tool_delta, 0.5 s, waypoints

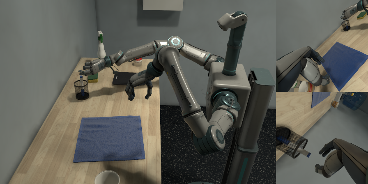R -317 695 1344, -94 21 28, -29 -1 -96, 35, tips 15 23 122, 24 72 123, 7 72 123, -8 32 78, -18 32 70. L 4 592 917, -1 100 0, 99 0 -14, 43, tips 15 -16 122, 21 -73 123, 4 -75 123, -12 -76 120, -28 -81 106. Camera 874, 0 53 85, 100 0 0

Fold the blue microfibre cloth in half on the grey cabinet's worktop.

R507483440518526523501t500500500i500501500m500500500r500500500l500500500 L480506546501500508488t501490498i500506499m500505500r500503500l500507501
